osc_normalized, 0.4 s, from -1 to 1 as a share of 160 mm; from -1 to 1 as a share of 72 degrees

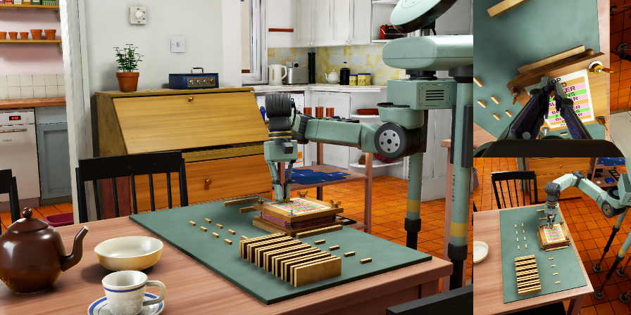R 601 93 836, -1 17 -98, -100 -5 0, 8. Base. Camera 946 1600 1199, -14 -98 -16, -99 15 -2

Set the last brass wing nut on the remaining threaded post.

[0.000, 0.000, 0.068, 0.014, 0.015, -0.068, 0.91, 0.000, 0.000, 0.000]
